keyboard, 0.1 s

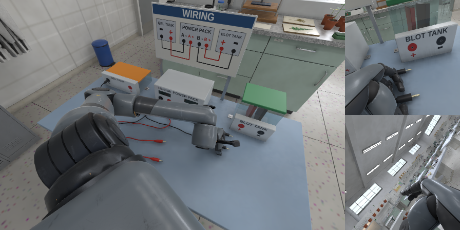R 375 -2 191, 8 -12 99, 99 -12 -10, 96, tips 17 -13 122, 29 106 123, 6 107 125, -18 107 121. L 208 569 318, 35 92 -17, -25 -8 -96, 12, tips 17 -26 107, 26 -66 109, 6 -44 75, -13 -40 67. Base. Head 49 49. Camera 567, 0 75 66, 100 0 0

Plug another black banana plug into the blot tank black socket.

L> x5
